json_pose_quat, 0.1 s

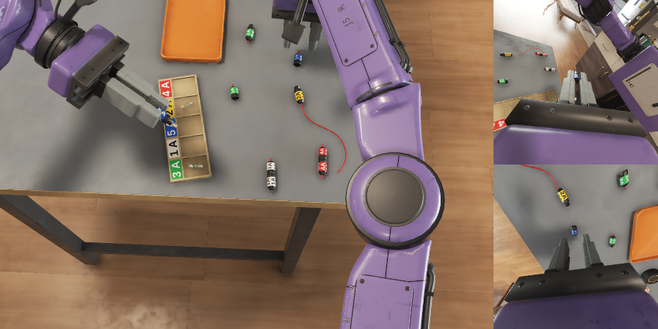R 676 -308 57, 0 1 -100, 22 97 1, 28. L 519 -88 163, -59 -76 -29, -80 49 35, 11. Camera 200 -170 769, 36 -4 -93, -11 -99 0
{"right": {"position": [0.676, -0.308, 0.057], "rotation": [0.002, -0.112, -0.994, -0.006], "gripper": 0.028}, "left": {"position": [0.519, -0.088, 0.163], "rotation": [0.576, 0.480, -0.642, 0.157], "gripper": 0.011}}

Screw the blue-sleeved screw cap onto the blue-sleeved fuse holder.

{"right": {"position": [0.677, -0.308, 0.049], "rotation": [0.000, -0.119, -0.993, -0.002]}, "left": {"position": [0.518, -0.089, 0.164], "rotation": [0.597, 0.616, -0.513, 0.020], "gripper": 0.000}}
